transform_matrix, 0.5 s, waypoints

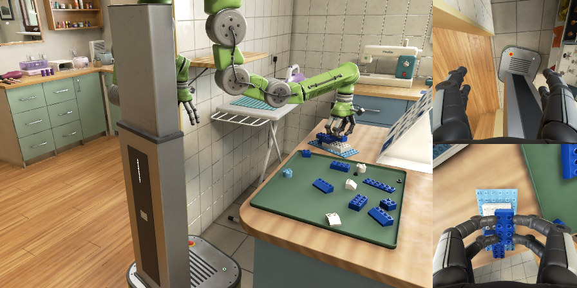R 512 -424 71, 0 0 -100, -99 16 0, 22, tips 19 -19 130, 18 20 131, -18 19 131, -18 -18 131. L 193 200 78, 0 0 -100, 18 -98 0, 126, tips 18 74 147, 18 -74 147, -18 -74 147, -18 74 147. Base. Camera -705 -986 549, 63 68 -38, 73 -69 -1
right matrix: -0.164 -0.987 0.001 0.512 -0.987 0.164 0.001 -0.424 -0.001 -0.001 -1.000 0.071; gripper: 0.022; thumb: 0.019 -0.019 0.130; index: 0.018 0.020 0.131; middle: -0.018 0.019 0.131; ring: -0.018 -0.018 0.131
left matrix: 0.984 0.176 0.000 0.193 0.176 -0.984 0.005 0.200 0.001 -0.005 -1.000 0.078; gripper: 0.126; thumb: 0.018 0.074 0.147; index: 0.018 -0.074 0.147; middle: -0.018 -0.074 0.147; ring: -0.018 0.074 0.147
base: 0.000 0.000 0.000

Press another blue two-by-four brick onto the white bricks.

right matrix: -0.164 -0.987 -0.002 0.512 -0.987 0.164 0.001 -0.425 -0.001 0.002 -1.000 0.066; gripper: 0.008; thumb: 0.019 -0.011 0.125; index: 0.018 0.004 0.123; middle: -0.018 0.004 0.122; ring: -0.018 -0.003 0.122
